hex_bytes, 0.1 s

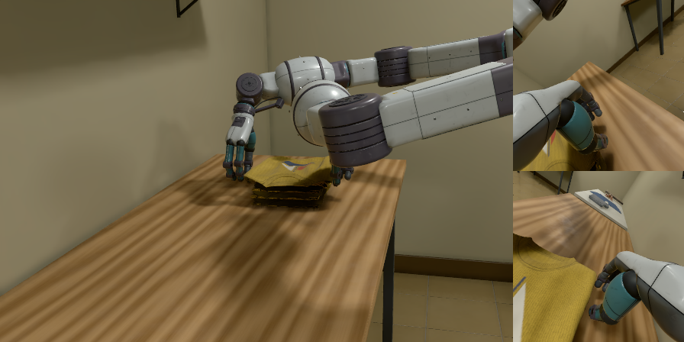R -58 444 1662, 0 100 0, -41 0 -91, 42, tips 21 27 154, 30 89 155, 6 89 155. L 216 446 1583, -1 100 1, -48 0 -88, 42, tips 21 -27 153, 30 -89 154, 6 -90 155. Base. Camera 1325, -1 26 97, 100 4 0

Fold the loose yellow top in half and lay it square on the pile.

82A7F97FA800800800A688008008008008008008008008007E38037F8800800800A4E800800800800800800800800800800800800
